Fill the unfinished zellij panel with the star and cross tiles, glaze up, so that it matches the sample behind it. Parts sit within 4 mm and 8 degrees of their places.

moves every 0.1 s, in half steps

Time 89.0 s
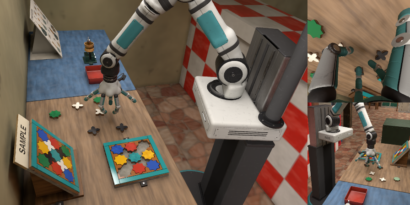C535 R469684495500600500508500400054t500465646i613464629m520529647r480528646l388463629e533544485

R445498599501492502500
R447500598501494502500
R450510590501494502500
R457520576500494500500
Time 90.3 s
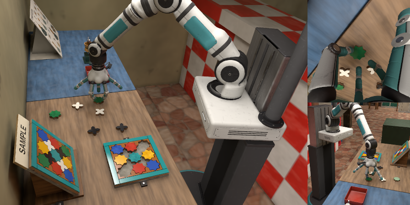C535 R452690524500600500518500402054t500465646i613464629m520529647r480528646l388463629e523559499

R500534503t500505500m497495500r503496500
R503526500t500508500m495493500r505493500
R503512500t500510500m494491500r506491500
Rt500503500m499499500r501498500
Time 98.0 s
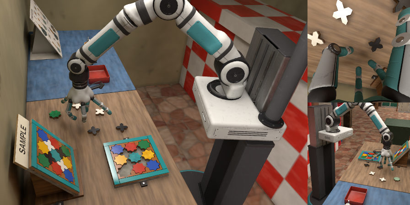C535 R439684476501600500474500404054t500465646i613463629m521528646r479528647l387464629e520556475

R399498541500510503500
R399500541500508503500
R403500540501508502500
R413508537501508502500
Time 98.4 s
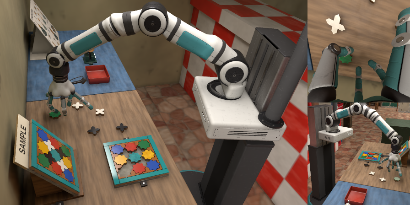C535 R420685484501600500468500405054t500465646i613463629m521528646r479528647l387464629e510573480

R424516531500508503500
R444520524500508503500
R463516515500506503500
R481508508500504503500
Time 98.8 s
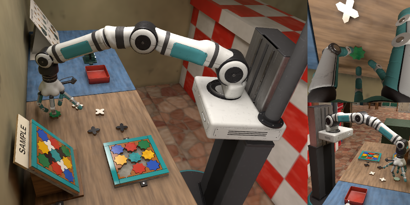C535 R407689489500600500463500407054t500465646i613463629m521528646r479528647l387464629e504592482

hold
hold
hold
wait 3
R502496499
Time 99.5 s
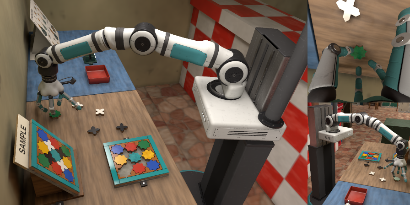C535 R406689489500600500462500407054t500465646i613463629m521528646r479528647l387464629e503593482

hold
R503498500
hold
hold
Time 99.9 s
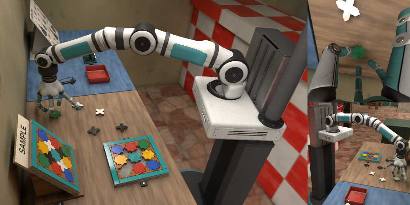C535 R406689489500600500462500407054t500465646i613463629m521528646r479528647l387464629e503593482

R503514500
R503532500500498500500t500501500m499499500r501499500
R503536500t500505500m497496500r503496500
R504526502t500508500m495493500r505493500
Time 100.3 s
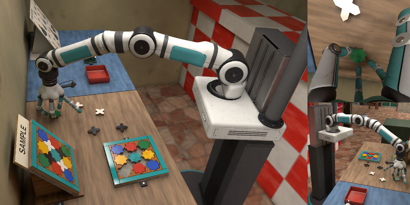C535 R406695489500600500463500407051t500467646i613463629m520527646r480527647l387464629e503597482

R504512502t500510500m494492500r506491500
Rt500503500m498498500r502498500
Rt500503498i498501502m499499498r502498498l502500501
Rt500504497i495502505m499499498r502497497l505501504
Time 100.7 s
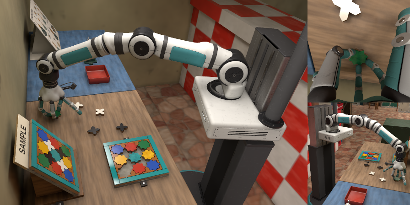C535 R407696489500600500463500407039t500473647i613463629m516522646r483523647l388464630e502598482

Rt500506498i494502505m497497499r504495498l506502505
Ri494502505l505502504
Rt500504499i494502504m497496499l506502505
Rt500505498i494502505m496496498r504495498l506502505
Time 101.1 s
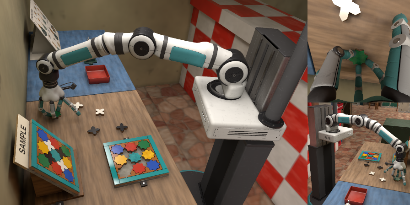C535 R407696489500600500463500407036t500476646i605466635m516521646r484522646l395466635e502598482

Rt500506497i494502504m496495497r505494497l506502504
R503498500i494502504l506502504
R503492500i493502504l506502504
R503476500t500504498i493502504m496496498r504496497l507502504
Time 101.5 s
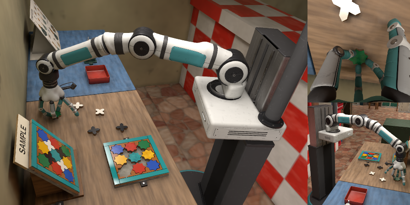C535 R407696489500600500463500407035t500476645i598468640m516520646r483521646l402468640e502598482

R506460498t500503499i493502504m497498499r504497498l507502504
R521452485500504500500
R540452466500510500500l503501502
R563462447500512500500i498501501m496497498l502501501
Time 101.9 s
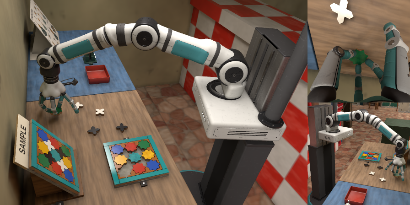C535 R409688487500600500461500408035t500476645i592470644m516520646r483521646l408470644e505585480

R579478433500510500500m497498498
R587490423500510500500
R587494423499512498500t500504498i499500500m496497498l501500500
R587496426499512498500t500505498m496496498r505496498
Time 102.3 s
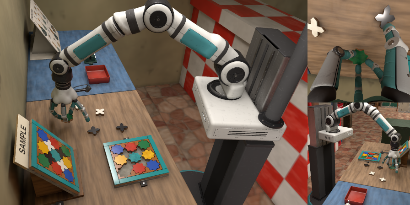C535 R428684470499600500452500412035t500476645i590471645m516520646r483521646l410471645e514566473

R587498426499512498500t500506497i499500500r505495497
R587498426500510497500m495496497
R587498426500510497500
R587498426500512500500
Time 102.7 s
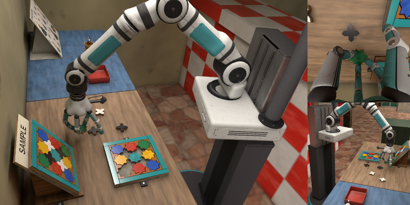C535 R444684455500600500446500416035t500477645i589471645m517520646r483520646l411471645e523555465

R587498426500512500500t500504498m495496498r505496498
R585498428499510498500m496497498r504497498l501500500
R584498426499510498500r505496498
R584498426499510498500r504497498
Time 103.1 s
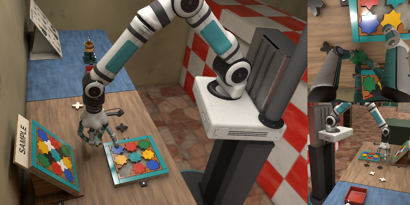C535 R464685437499600501438500421035t500477645i589471645m517520646r483520646l411471645e531547457

R587498426499512498500m495496498r505496498
R587498426499512498500t500505498r505495497
R585498428498510501500
R578502434498510501500
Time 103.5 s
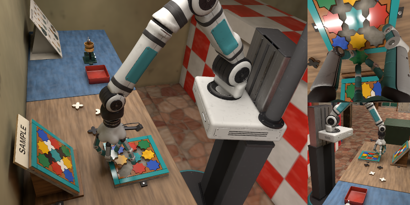C535 R483685421499600500432500427034t500477645i589471645m516520646r483520646l412471645e540543450

R567510443499510498500
R549514459499510498500
R532512476499508498500
R515506490499506498500t500504498m496497498r505497498
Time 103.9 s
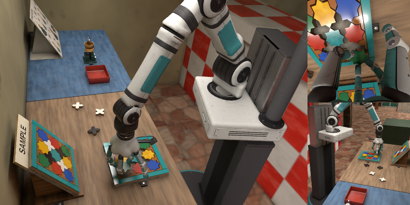C535 R494687411499600500427500432034t500477645i589471645m516520646r483520646l412471645e544542444

Rt500503498m497498498r504498498l499500500
Ri501500500
Rt500503499l498500500
hold
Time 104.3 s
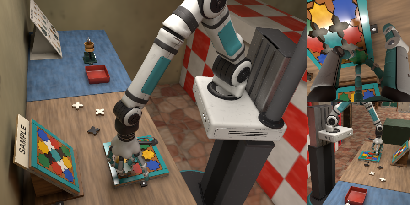C535 R494688410500600500426500433035t500477645i590471645m517520646r483520646l410471645e544543444

hold
R503504503
R502510506500498500500
R502516506
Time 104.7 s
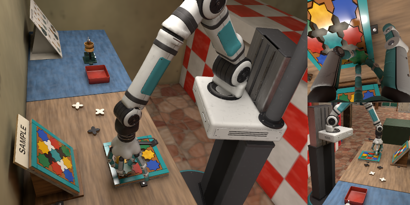C535 R494689411500600500426500433035t500477645i590471645m517520646r483520646l409471645e543543444

R501516504
R501514502
R501512502t500502499i501500500m496498499
Rt500499499i506498497m498500499r502500499l494498497
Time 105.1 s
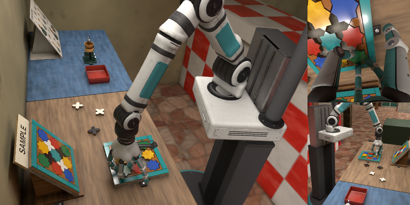C535 R494692411500600500426500432035t500477645i590471645m517520646r483520646l409471645e541545443

R501500502t500494500i513496492m501504500r499504500l487496492
Rt500490502i517494489m503507501r497507501l481494487
Rt500491502i515495489l484495488
Ri511496491
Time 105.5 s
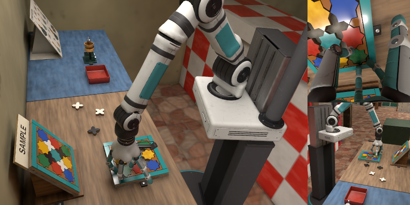C535 R494693411500600500426500432047t500468647i607465634m519525646r481526646l392465633e541545443

Rl496498496
Rl498499498
hold
hold
R501482502t500504500m498497500r502497500
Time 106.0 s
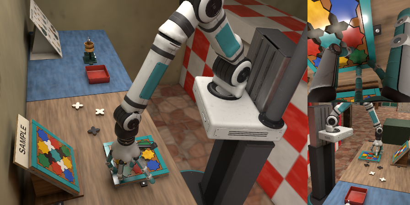C535 R494693411500600500426500432051t500466647i613463629m520527647r480527647l388463630e541545443

R501464504t500503499m498498499r502498499
R499456524500496500500t500507498i498501502m497495498r504495498l502501502
R496462551500494500500t500502500i500500499m499499500r501498500l500500499
R491478579500492500500t500502500i500501500m499499500r501498500l500501500
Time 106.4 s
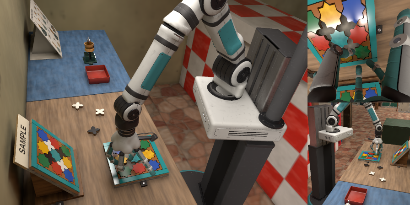C535 R494686414500600500428500431042t500471646i612464630m517524645r483524646l388464630e545540448

R489492598500492500500t500499501i501500499m501501501r499501501l498500498
R487498605500492500500m500500501
R487498605500490500500
R488498607501490502500
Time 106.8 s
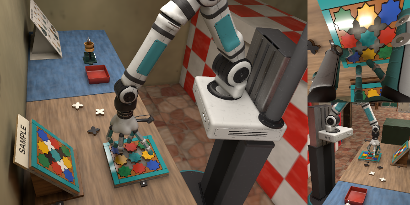C535 R491685434500600499432500427043t500471646i613464629m518524647r483524646l387464629e544538458

R487498608501492502500
R487498608501492502500
R487500605501492502500
R489510596503490500500
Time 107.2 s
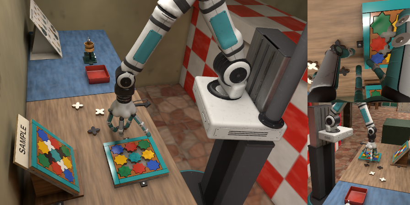C535 R487685460499600499438499422043t500471647i612464629m517524647r483524647l387464629e543537469

R490520584502490499500
R494522560502492499500
R497516539501494502500
R498508520
